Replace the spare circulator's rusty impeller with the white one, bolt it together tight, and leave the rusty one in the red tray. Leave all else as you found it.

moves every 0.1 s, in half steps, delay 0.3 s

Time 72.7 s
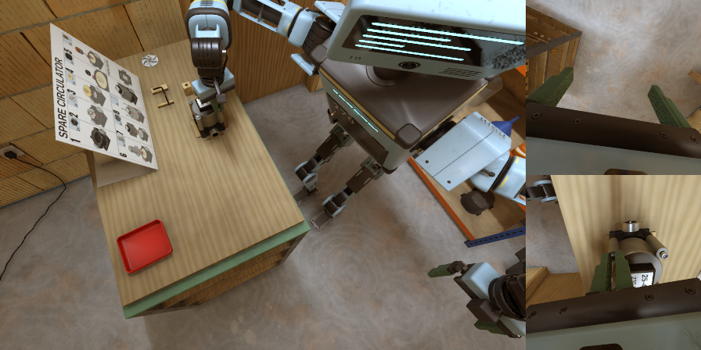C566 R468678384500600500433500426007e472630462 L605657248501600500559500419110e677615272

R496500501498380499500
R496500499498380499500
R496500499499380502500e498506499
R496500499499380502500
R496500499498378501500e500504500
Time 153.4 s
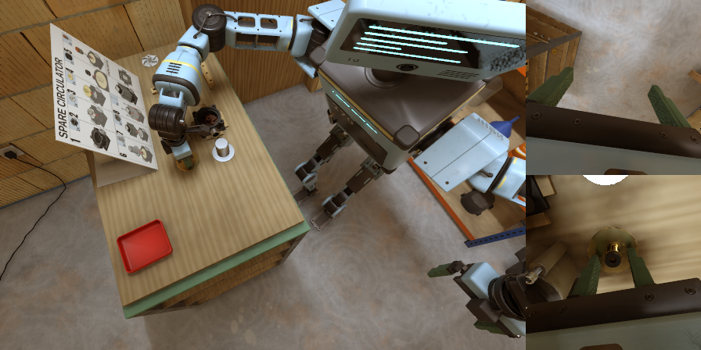C566 R441699351500600500545500411040e464637425 L604657249501600500559500419110e677616272

R505432525486500527500e510462564
R516430543486500527500
R528448567487500528500
R535472584487500528500
R539500593486500525500
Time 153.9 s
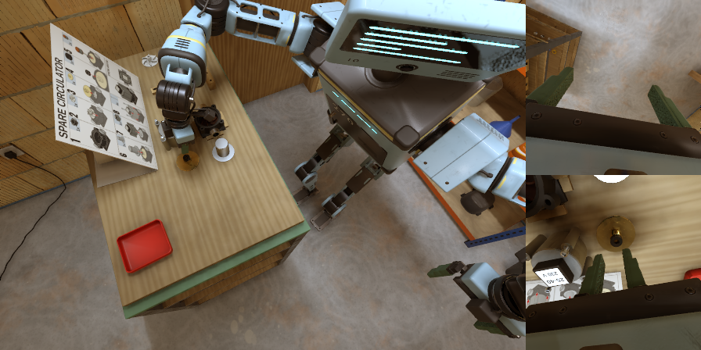C566 R443683356481598490545500411027e466628439 L604657248501600500559500419110e676616272

R539518591486500525500
R536530582487500528500
R533536571487500528500
R524540553487500528500
R513538533488500526500
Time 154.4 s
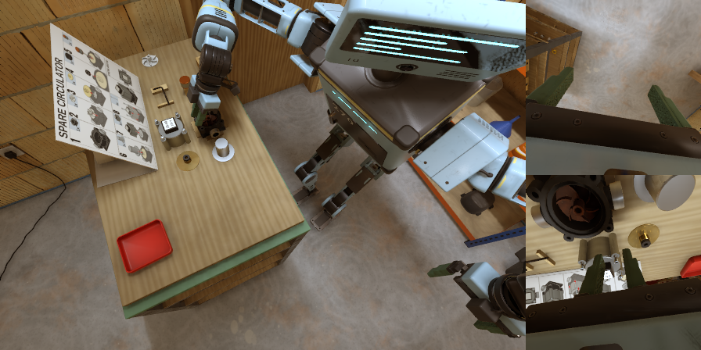C566 R453683382454586477545500411027e475635470 L604657249501600500559500419110e677616272

R506542514493500515500
R503544505
R500536500
R500524500500500500500
R500512500
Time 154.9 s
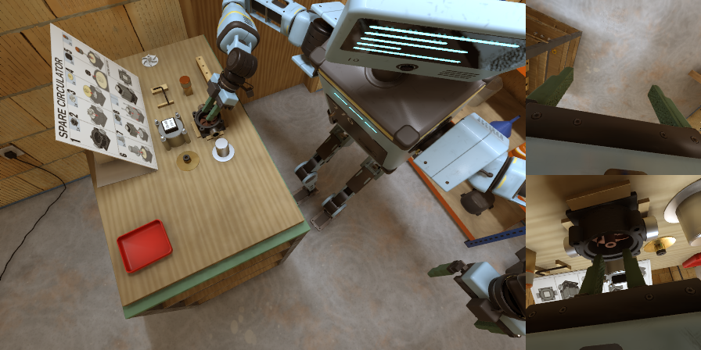C566 R456693388443577471545500411027e482644481 L605657249501600500559500419110e677616272

hold
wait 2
R496500499
R494502498500498500483
R496502499
R498500501
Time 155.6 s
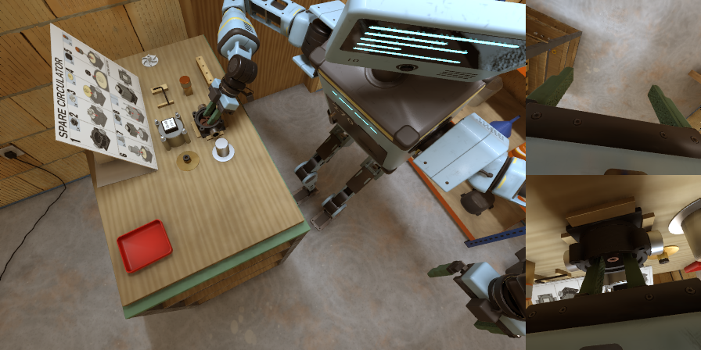C566 R455697388443577471545500411027e482645481 L604657249501600500559500419110e677616272

hold
hold
R500500500500500500495
R500500500500500500504
hold
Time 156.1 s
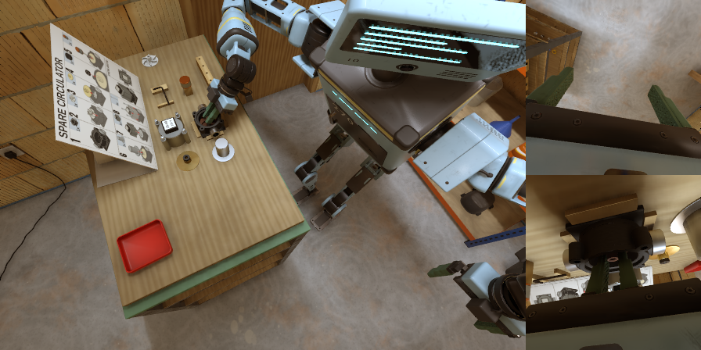C566 R455697388443577470546500411015e482645481 L604657249501600500559500419110e677616272

hold
R501488498
R501474498e499486502
R500458500
R499450498
R492454479500496500500
R483460453500492500500
R471472422501492498500
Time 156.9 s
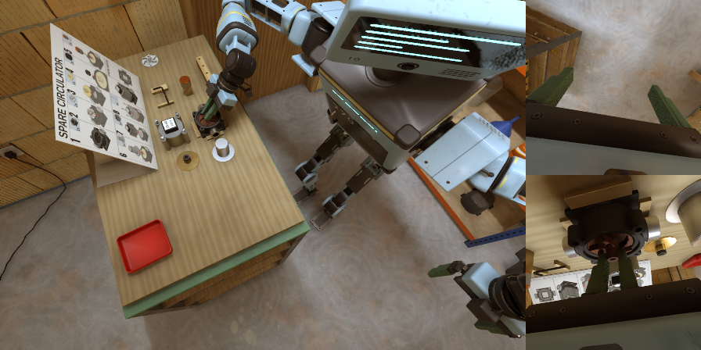C566 R455689388443577470546500411015e482642481 L605657249501600500559500419110e677615272

R462480397500490500500e447460405
R458486385500490500500
R456490382500490500500
R457496380500490500500
R457498380498490501500
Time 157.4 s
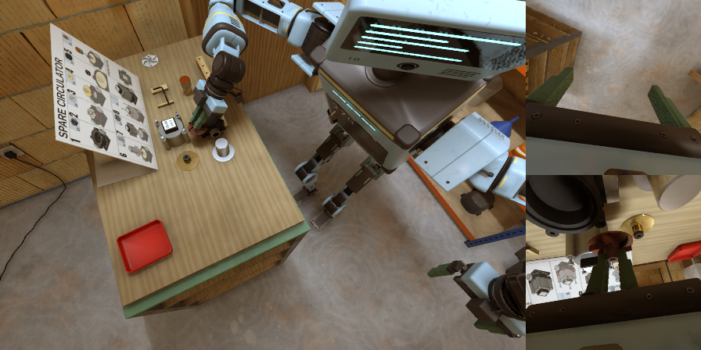C566 R447681366446577466553500415015e471634462 L604657248501600500559500419110e677615272

R455500380498490501500e482488392
R455504380500490500500
R455506380499490502500
R457508380498490501500
R454512382498490501500
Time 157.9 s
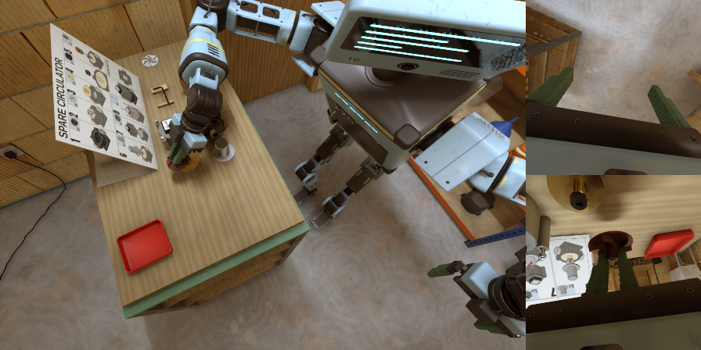C566 R436681333450578462560500420015e465630432 L604657249501600500559500419110e677615272

R456514384499490502500
R459516394499490502500
R464516405499492502500
R468518419498492501500
R473520431498492501500
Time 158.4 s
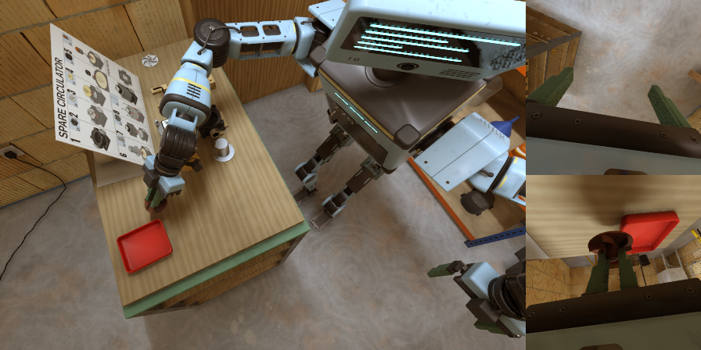C566 R424685299454577457568500427015e469636401 L604657248501600500559500419110e677615272

R475522444499492502500
R482524461499492502500
R490522476499492502500
R494514492499494502500
hold
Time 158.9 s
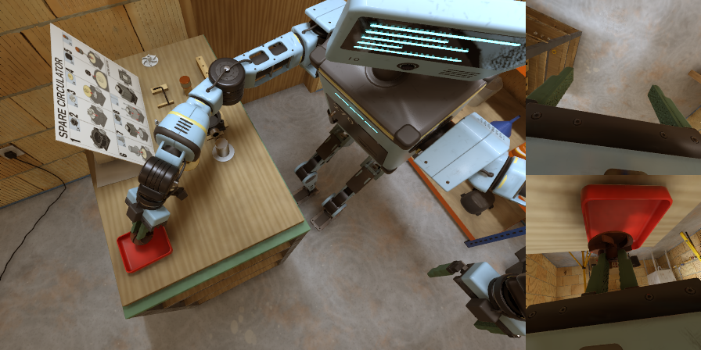C566 R419690284457577453573499432015e480645378 L605657248501600500559500419110e677615272

hold
hold
R500502500
R504502501
R508504500
R506506502
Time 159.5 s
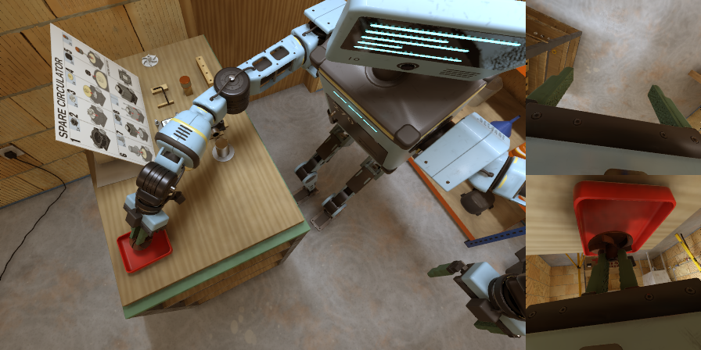C566 R418692283457576452575500433015e482646376 L604657249501600500559500419110e677615272

R504510499
R500512500
R500512500
R500510500
R500510500
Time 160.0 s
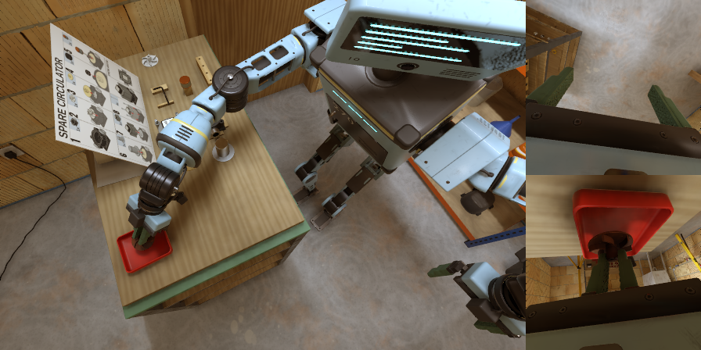C566 R420694283457576452575500433015e481647377 L604657249501600500559500419110e677615272

R500512500
R500512500
R500512500
R500512500
R500512500
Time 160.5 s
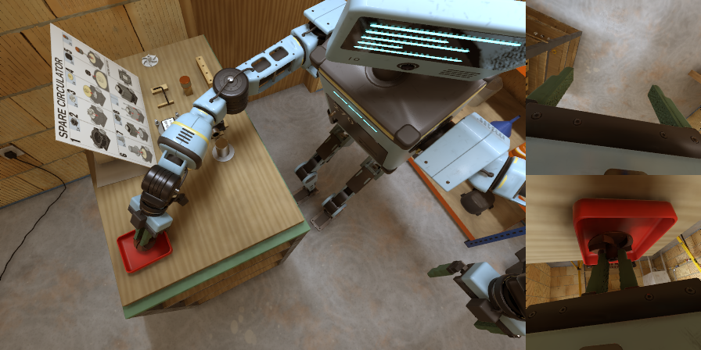C566 R419697283457576452575500433015e481649377 L604657249501600500559500419110e677615272

R500510500
R500508500
hold
R500502500
hold
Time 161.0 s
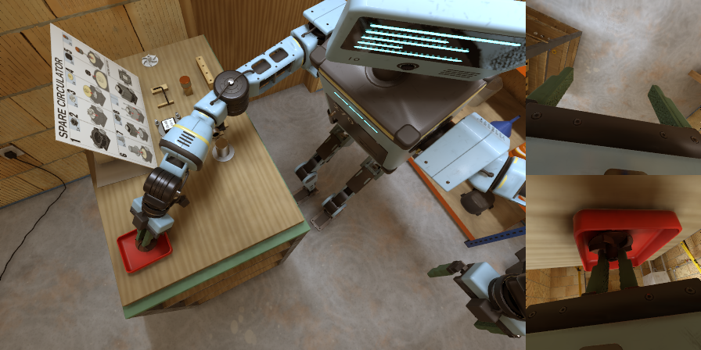C566 R419700283457576452575499433015e481650377 L604657249501600500559500419110e677615272

hold
R500502500500500500512
hold
hold
hold
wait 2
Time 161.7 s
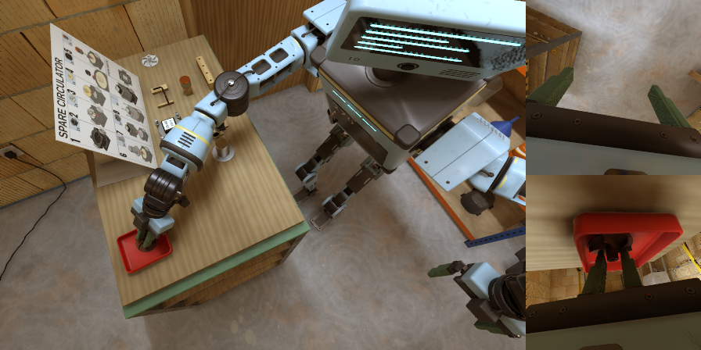C566 R419700283457576452575500433027e481650377 L604657249501600500559500419110e677615272

hold
Re501488496
hold
Re502482494
Re502480492
Re505478491
hold
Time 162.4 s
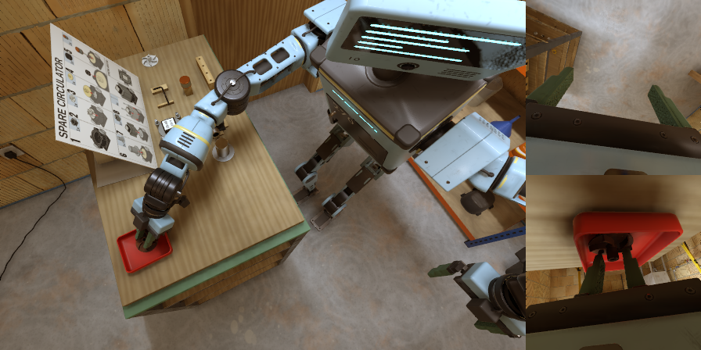C566 R420700283457576452575500434027e482648376 L604657249501600500559500419110e677615272

Re504486493
hold
Re507484490
hold
Re507488490
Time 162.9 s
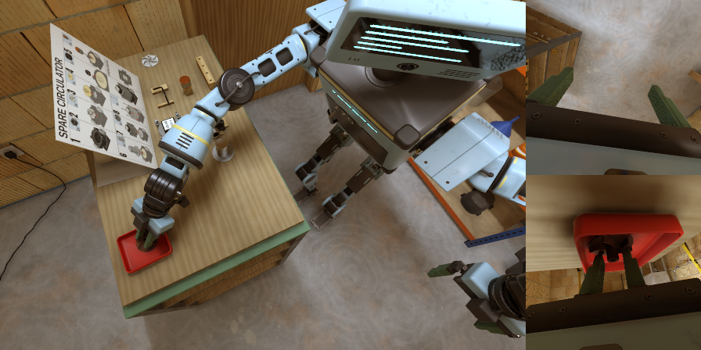C566 R419700283457576452575500434027e483644375 L604657249501600500559500419110e677615272

hold
hold
hold
R499494502
R499488502
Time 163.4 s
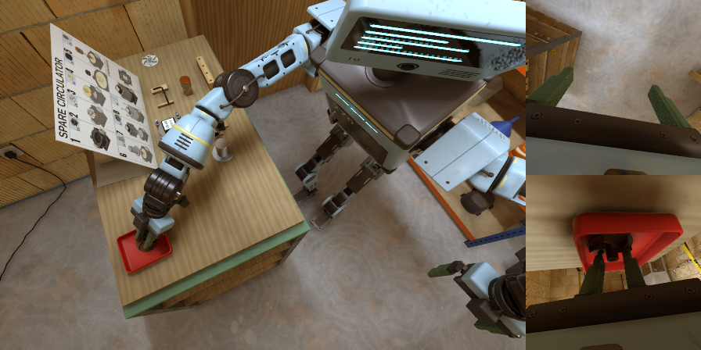C566 R420700283457576451575500434027e484641373 L605657249501600500559500419110e677615272

R500478500
R501474502501502498500
R506466523502506492500e480468525
R509464547505510485500e468456551
R509464574505512483500e456448577
R508466592505514483500e453452594
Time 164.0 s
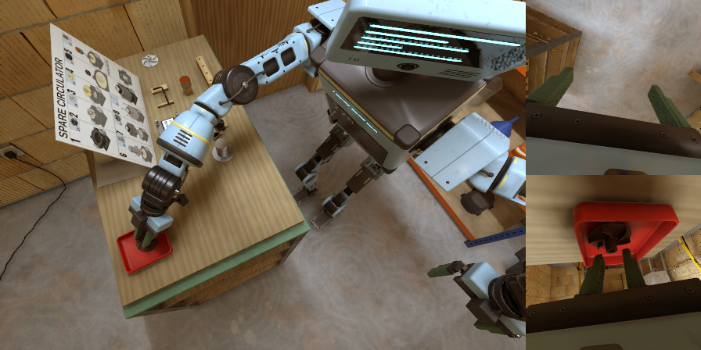C566 R420695284458577452574499433027e483636376 L605657248501600500559500419110e677616272

R504470604506514481500
R501476607506512481500
R499480606507512483500
R497482608507514483500
R493484606508516481500
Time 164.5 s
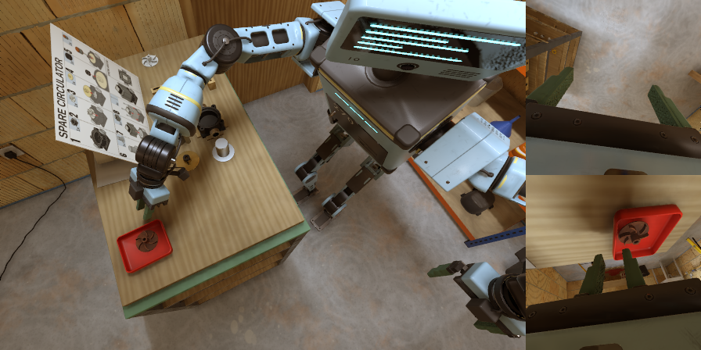C566 R421685309466586461564491424027e472623400 L604657249501600500559500419110e677615272

R490486608508514481500e486496579
R490486608509514484500e489502578
R488488607509514484500e496498574
R487488607509516484500e501494565
R487488607508516486500e501504567
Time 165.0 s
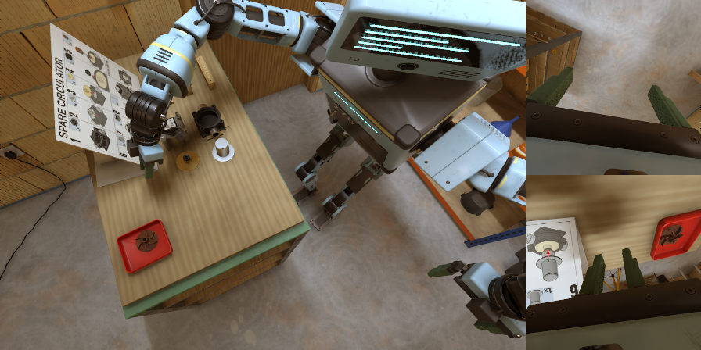C566 R419681335474592470553488416027e468619422 L605657248501600500559500419110e677615272

R485490606508514486500e499514565
R483492606508514486500
R481494605510516486500
R481496605510516486500
R479496604510516486500e504518541
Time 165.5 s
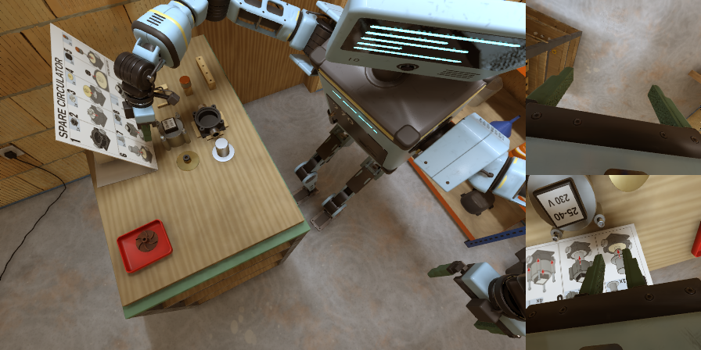C566 R415677364483597481539488409027e468621440 L605657249501600500559500419110e677615272

R479500602510516488500
R483508591512516489500
R486510575512516489500
R491516550512516489500
R495518530512516489500
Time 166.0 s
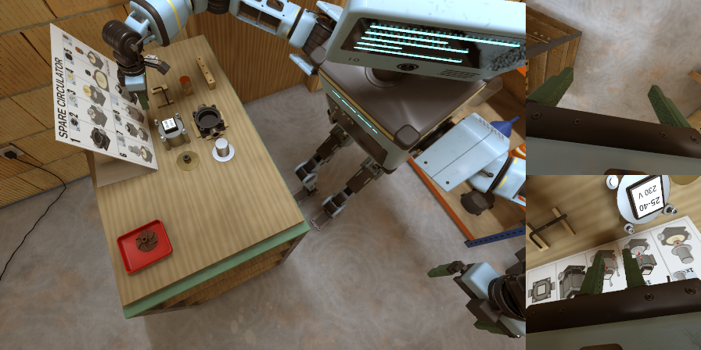C566 R409677392493599491523493403027e470624451 L604657249501600500559500419110e677616272

R498512512
hold
hold
hold
B500497498
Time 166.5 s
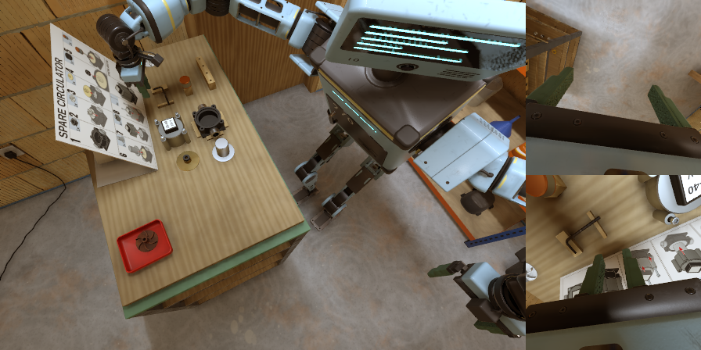C566 R407680402500600500512500401027e469626449 L604657248501600500559500419110e677616272

B500491495
B500484491
B501478488
B501473485
B501470483
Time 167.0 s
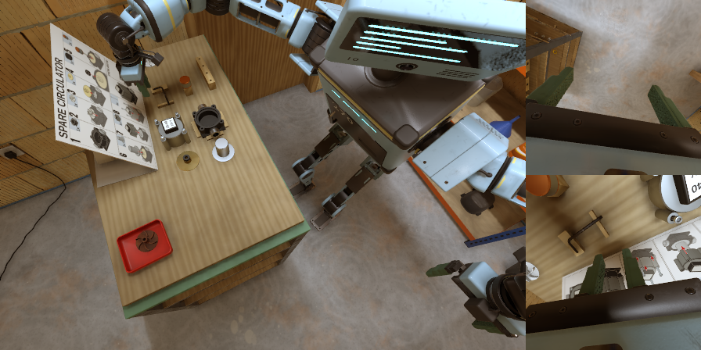C566 R407680405500600500511500401027e468626454 L602657250501600500558500419110e673616274

B500467482
B500465481
B500465481
B501466481
B501468482
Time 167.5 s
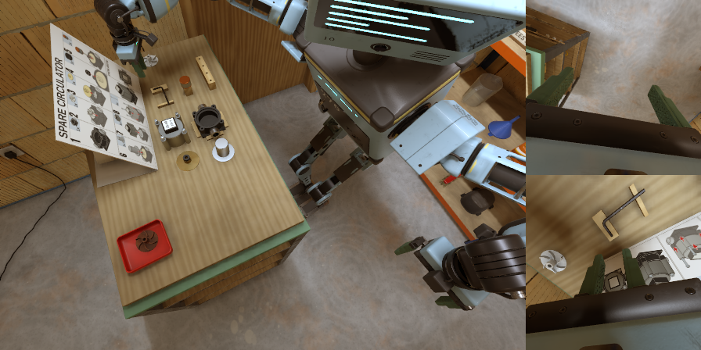C566 R398680430500600500505500400027e462626475 L584657263501600500553500415110e656616282

B500472484
B500477487
B500482490
B500487493
B500494496
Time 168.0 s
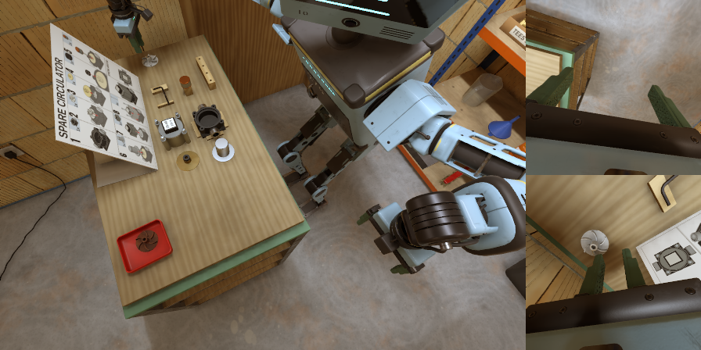C566 R391680457500600500498500400027e459626497 L565657278501600500548500412110e639616292

hold
hold
hold
hold
hold
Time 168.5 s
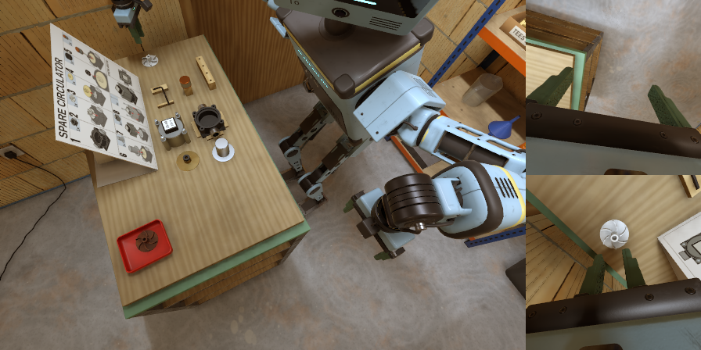C566 R390680464500600500496500400027e458626501 L561657282501600500546500411110e636616294

hold
hold
R500518500
R502538501
R502558501
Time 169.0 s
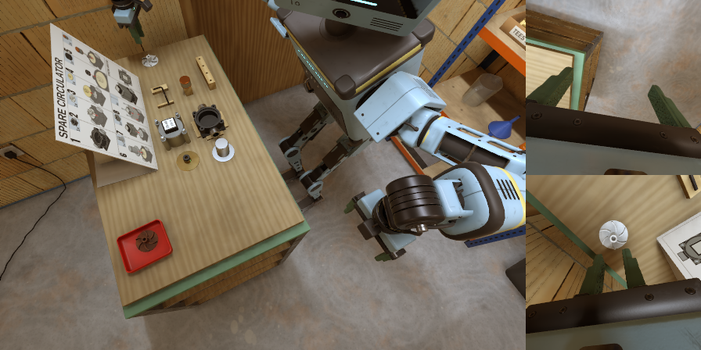C566 R390680464500600500496500400027e458626501 L561657282501600500546500411110e636616294

R502566501
R502556501
R502538501
R500518500
hold
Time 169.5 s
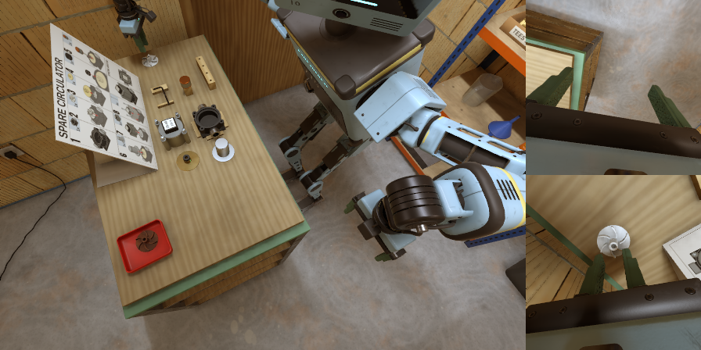C566 R390693464500600500496500400027e457631503 L561657282501600500546500411110e636616294

hold
hold
R501506498500502500500
R499514498
R498526499
R498530499
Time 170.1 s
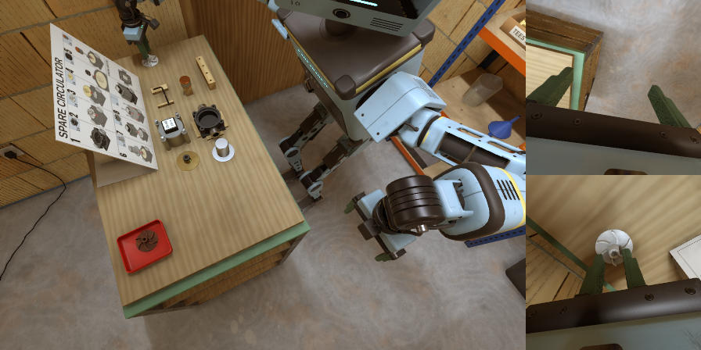C566 R391697464500600500496500400027e457632503 L561657282501600500546500411110e636616294

R500520500
hold
hold
R500500500500500500483
hold
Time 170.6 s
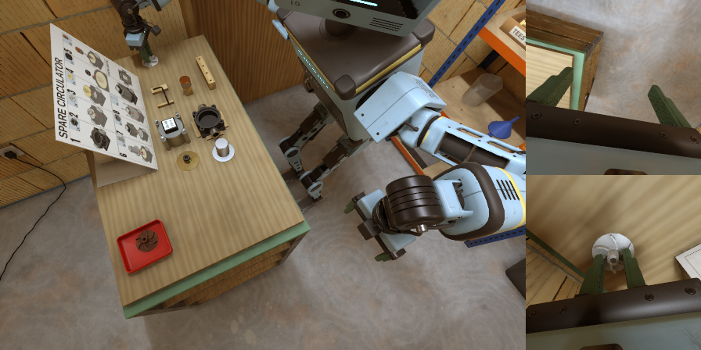C566 R390702464500600500495500400027e456634502 L561657282501600500546500411110e636616294

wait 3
R500500500500500500495
hold
hold
R500494500
R500486500
R500476500
R502470499
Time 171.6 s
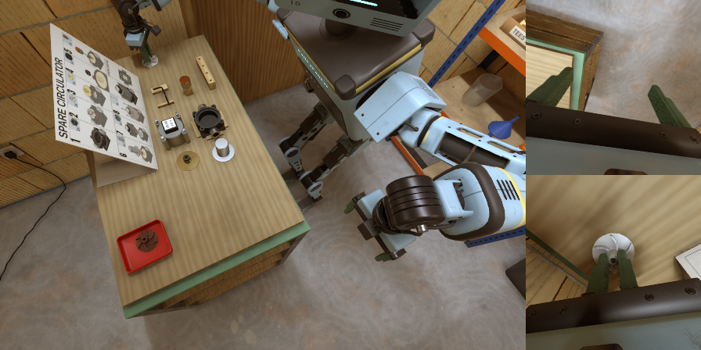C566 R390702464500600500495500400014e456634502 L561657282501600500546500411110e636616294

R513460485500494500500e508474502
R527450466500488500500
R548450444500486500500
R564460427500486500500
R571468419500486500500
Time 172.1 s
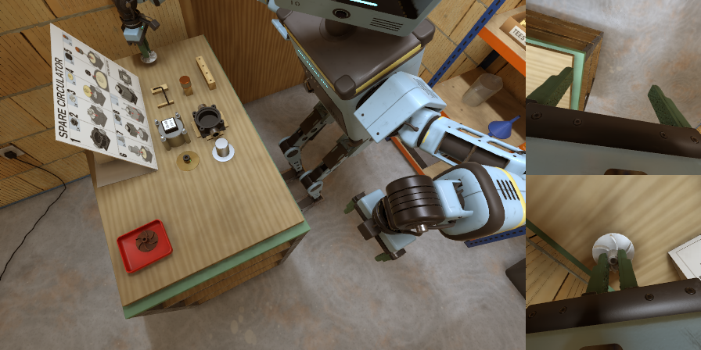C566 R393692460500600500500500400014e458629503 L561657282501600500546500411110e636616294

R571474417501486498500
R572478415499486498500e498474479
R574484416499486498500
R574486416500486500500
R574490416500486500500
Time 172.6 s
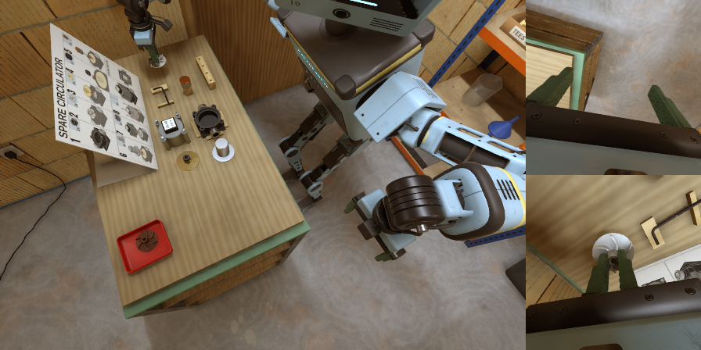C566 R412684439500600500513500401014e459623501 L561657282501600500546500411110e636616294

R574492414501486498500e491478453
R572494413499486498500e491478447
R572498413498486499500e491482441
R574504416500486500500e492484437
R572508415500486500500e493486427
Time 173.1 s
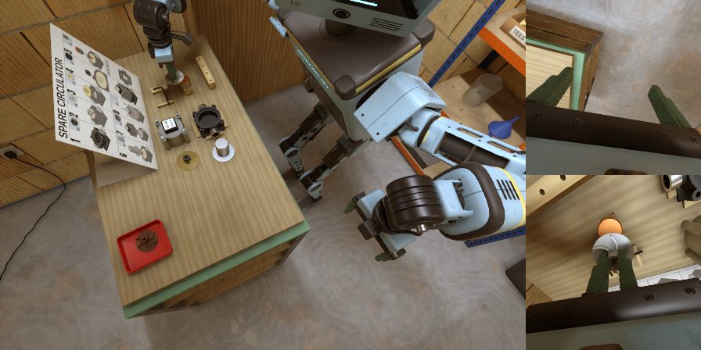C566 R430681418500600500525500403014e456618489 L561657282501600500546500411110e636615294

R569512416500486500500e493492425
R562520427498486499500e496498432
R551526440498486499500e497504443
R532530462500488500500e496510459
R517526480500488500500e497510476
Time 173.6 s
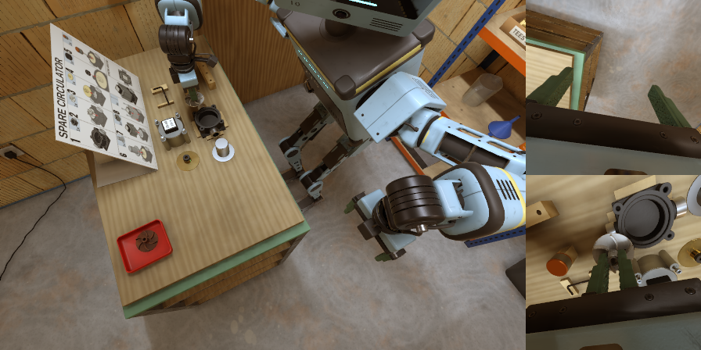C566 R450683396500600500537500407014e455615470 L561657282501600500546500411110e636616294

R505516491498492499500
hold
R499500502
hold
hold
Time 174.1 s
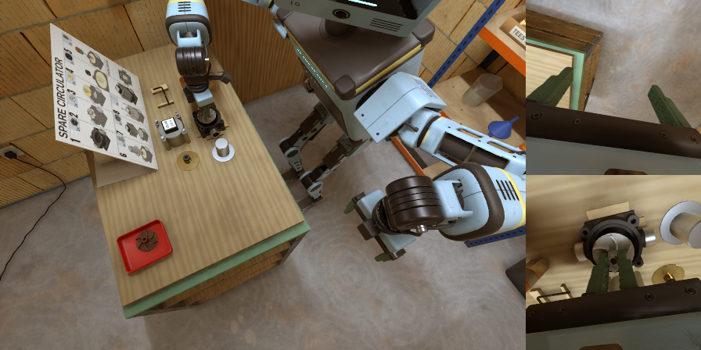C566 R456689388500600500546499411014e454617464 L561657282501600500546500411110e636616294

R504500499
R506502500502500501500
R504506499
R502510501
R502512501
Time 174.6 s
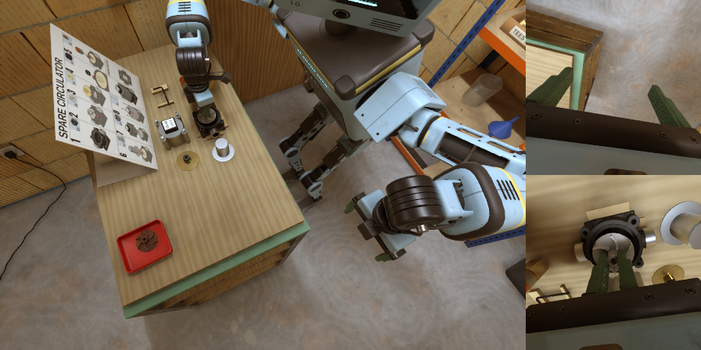C566 R457689388500600500546499411014e454616464 L561657282501600500546500411110e636616294

R500512500
R500512500
R500512500
R500512500
R500512500
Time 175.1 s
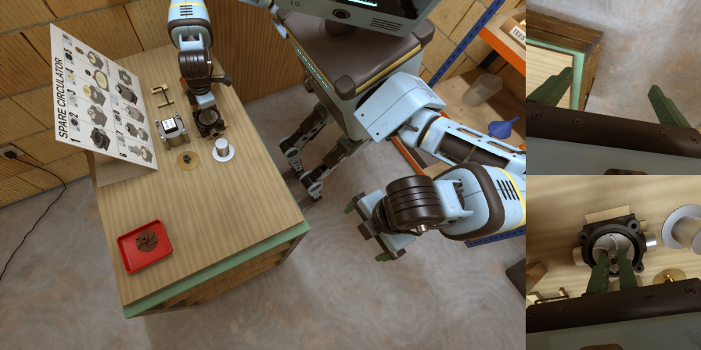C566 R457692388500600500546500411014e454618464 L561657282501600500546500411110e636616294

R500512500
R500512500
R500510500
R500510500
R500512500
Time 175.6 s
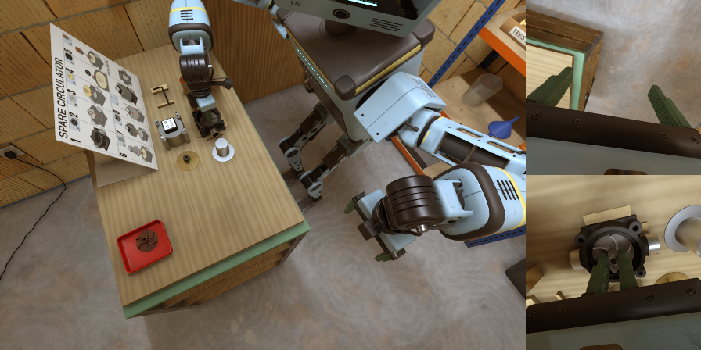C566 R457695388500600500546500411014e453619463 L561657282501600500546500411110e636616294

R500512500
R500510500
R500508500
hold
hold
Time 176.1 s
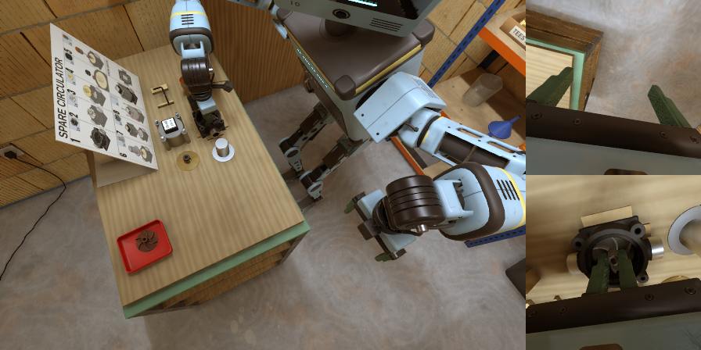C566 R457698388500600500546500411014e453621463 L561657282501600500546500411110e636616294

R500500500
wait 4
R500500500500500500512
hold
hold
hold
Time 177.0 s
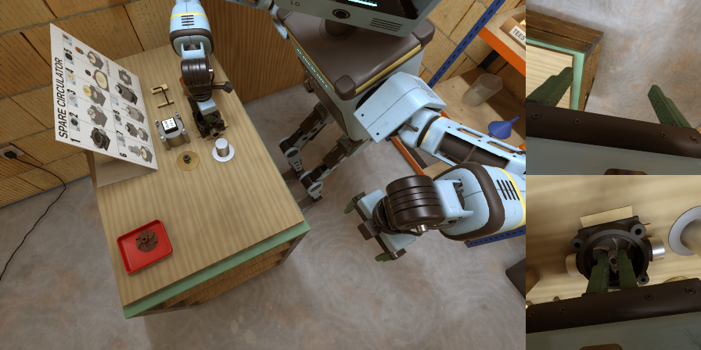C566 R457698388500600500546500411015e452621463 L561657282501600500546500411110e636616294

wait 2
R500494500
R500488500
R500476500
R501466498
R495454488
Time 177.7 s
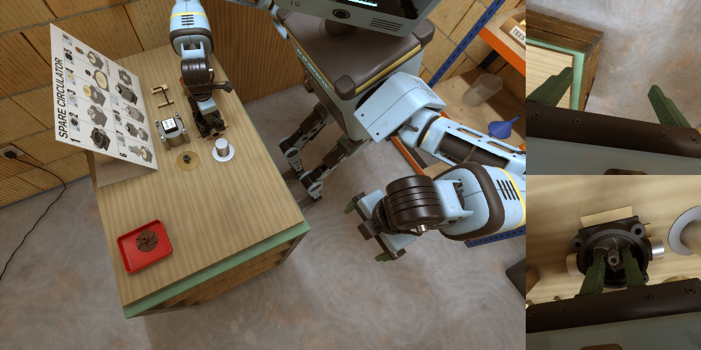C566 R457697388500600500546500411026e453621463 L561657282501600500546500411110e636616294

R487448473500500500514
R477448445
R467456421e514490425
R460472404e518502407
R456490397e521520398
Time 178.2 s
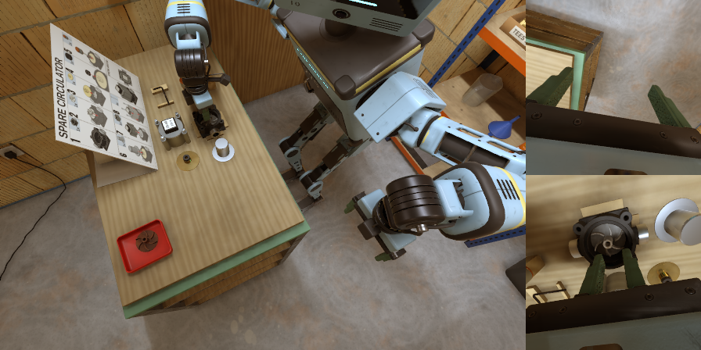C566 R454685382500600500546500411040e454617459 L561657282501600500546500411110e636616294

R459516402e523536396
R462538413
R473554437
R482560461
R491552483
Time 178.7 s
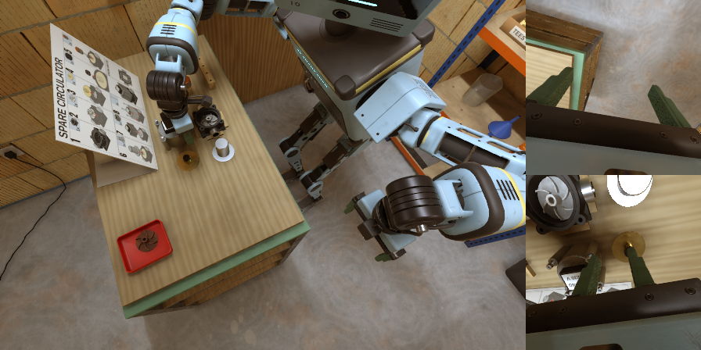C566 R444685357501600501546500411040e460623432 L561657282501600500546500411110e636616294

R495538494498500501500
R496520499
hold
R500500500
hold
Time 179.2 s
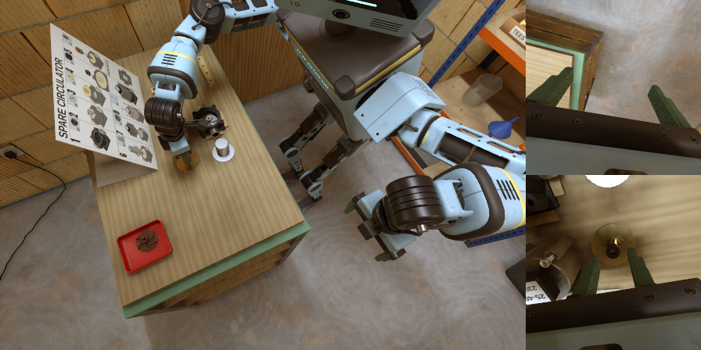C566 R442697351500600500546500411040e462631426 L561657282501600500546500411110e636616294

hold
R502506501
R504514501
R504526501502502501500
R502532501
R500528500500500500500
R500520500
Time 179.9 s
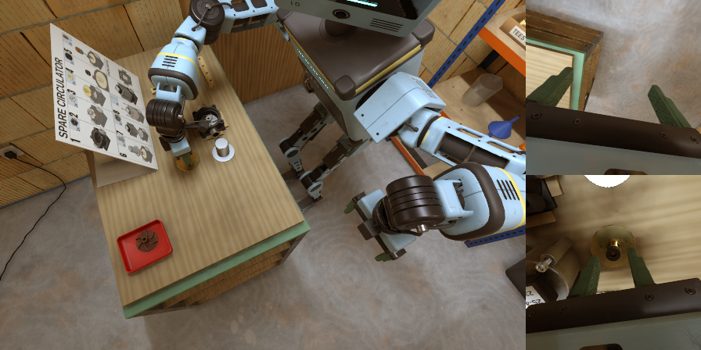C566 R442699352500600500546500411040e461632426 L561657282501600500546500411110e636616294

R500510500
hold
hold
R500500500500500500460
hold
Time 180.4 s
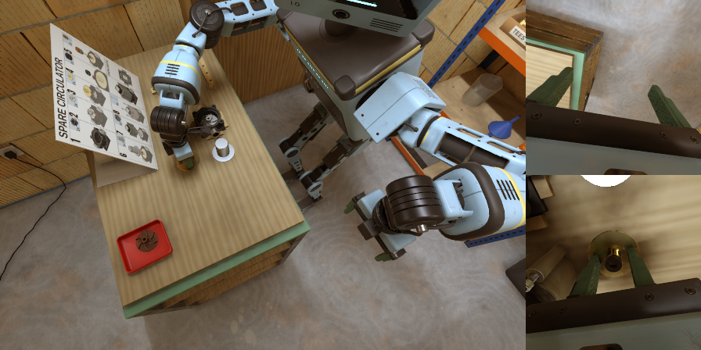C566 R442704352500600500545500411040e461635426 L561657282501600500546500411110e636616294

hold
hold
hold
hold
hold
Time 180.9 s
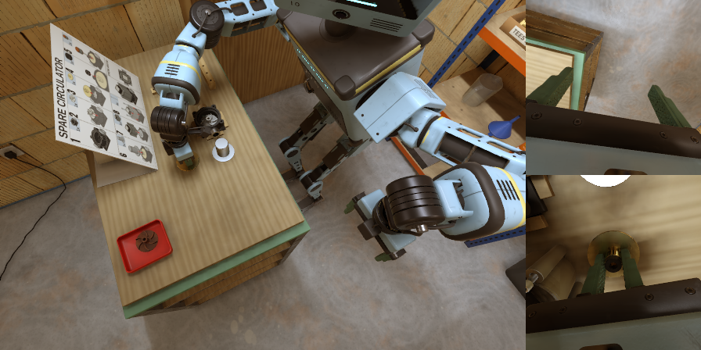C566 R442704352500600500545500411023e461635426 L561657282501600500546500411110e636616294

hold
R500494500
R500486500
R500476500
R500468500
R501452502
R503438505
R507424517e502450521
R514418531e497442537
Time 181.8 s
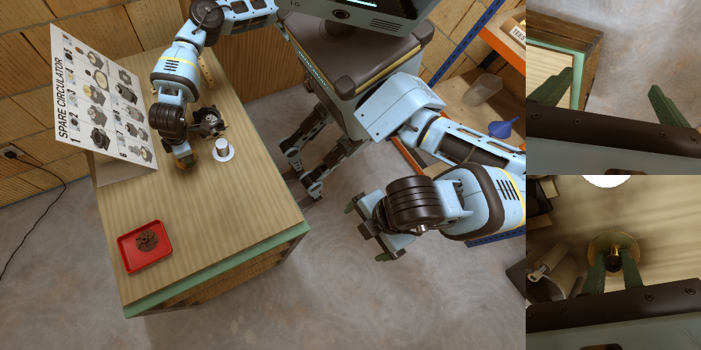C566 R442699352500600500545500411023e461631426 L561657282501600500546500411110e636616294

R522428553e488444559
R529450569e482454580
R533482583e479466590
R536508588
R537528586
